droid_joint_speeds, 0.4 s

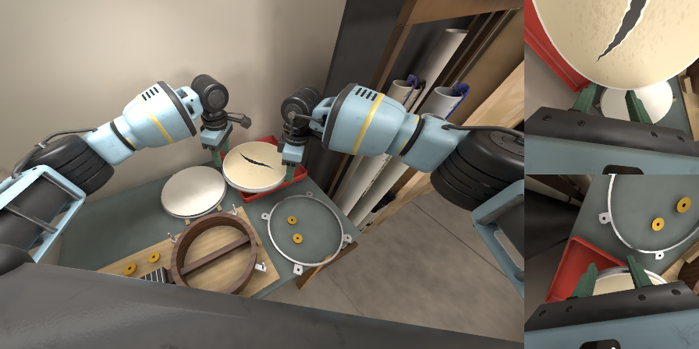R joints 109 10 -91 73 -92 88 -19, 549 -25 90, 0 -1 -100, -99 15 0, 53. L joints 96 29 -69 78 74 -100 127, 580 199 91, 0 1 -100, -99 14 0, 52. Torso joints 451. Base. Camera 164 11 501, 65 9 -75, 14 -99 0

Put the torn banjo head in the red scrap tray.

[-0.02, -0.03, -0.01, -0.09, -0.01, -0.02, -0.06, 0.52, 0.00, -0.04, -0.01, -0.11, -0.02, 0.03, -0.06, 0.53, 0.000, 0.000, 0.000, 0.000]
